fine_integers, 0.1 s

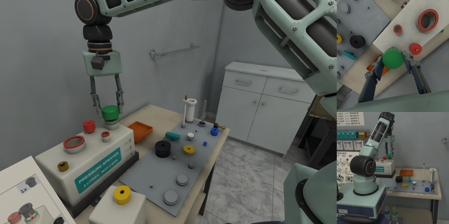R 634 -5 977, -1 0 -100, 51 86 0, 52. Base. Camera 224 315 1232, 44 -76 -47, -86 -51 3
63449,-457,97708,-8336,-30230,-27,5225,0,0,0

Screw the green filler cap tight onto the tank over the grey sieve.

63568,-550,97584,-8326,-30340,-92,4169,-7,-8,0
